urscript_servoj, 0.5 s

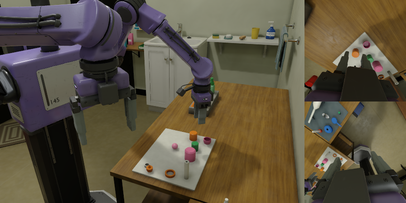R joints 138 20 50 72 102 110 -160, 556 -150 329, 0 0 -100, -36 -93 0, 94. L joints 142 -10 -25 108 46 -53 26, 471 361 104, -1 1 -100, 78 -63 -1, 40. Torso joints 686. Base. Camera 921 -404 595, -62 66 -43, 74 67 -3
servoj([2.4087, 0.3518, 0.8734, 1.2499, 1.7797, 1.9157, -2.7845]) # right
rq_move(0) # right
servoj([2.4796, -0.1781, -0.4442, 1.8782, 0.8097, -0.9174, 0.4475]) # left
rq_move(147) # left
set_torso([0.686])
set_base([0.000, 0.000, 0.0000])

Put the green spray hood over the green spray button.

servoj([2.4100, 0.3519, 0.8737, 1.2496, 1.7799, 1.9172, -2.7851]) # right
servoj([2.4301, -0.2121, -0.2444, 1.7961, 0.7066, -0.8476, 0.8936]) # left
set_base([0.000, 0.000, 0.0003])
